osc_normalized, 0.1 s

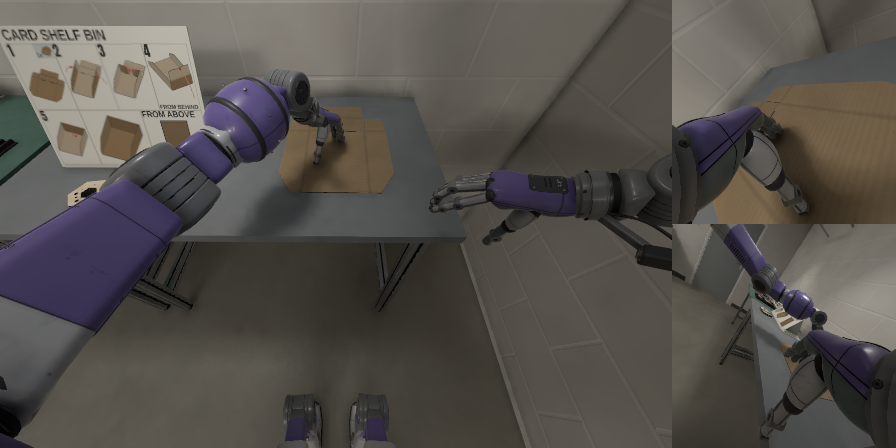R 394 -223 955, 15 36 -92, 37 85 39, 96, tips 15 -12 123, 21 106 124, 4 106 125, -13 107 122. L 707 19 876, 1 -1 -100, -81 58 -2, 96, tips 15 12 123, 21 -106 124, 4 -106 125, -13 -107 122. Base. Head 0 55. Camera 167 0 1275, 57 0 -82, 0 -100 0

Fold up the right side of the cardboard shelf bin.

[-0.011, -0.004, -0.032, 0.006, 0.003, 0.025, -1.00, 0.000, 0.000, 0.000, 0.000, 0.000, 0.000, 0.000, 0.000, 0.000, 0.000, 0.000, 0.000, -0.048, -0.003, -0.011, -0.003, 0.005, -0.003, -1.00, 0.000, 0.000, 0.000, 0.000, 0.000, 0.000, 0.000, 0.000, 0.000, 0.000, 0.000, 0.000, 0.000, 0.000, 0.000, 0.000, 0.000]
